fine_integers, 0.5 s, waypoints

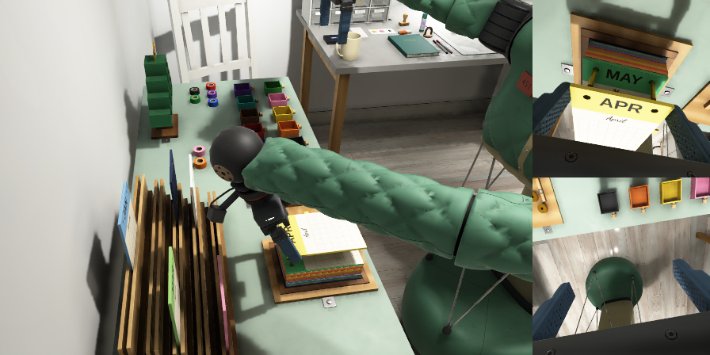R 608 -206 314, 0 0 -100, 0 -100 0, 110. L 825 201 92, -42 3 -91, -7 -100 0, 104. Camera 1006 752 684, -19 -76 -62, -97 24 1
60787,-20641,31360,31411,-7,-36,11000,82466,20055,9235,-30495,1071,6714,10429

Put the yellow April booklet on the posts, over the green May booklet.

60763,-20620,31374,31405,-8,-22,11000,82484,20039,8585,-30494,1070,6719,10000
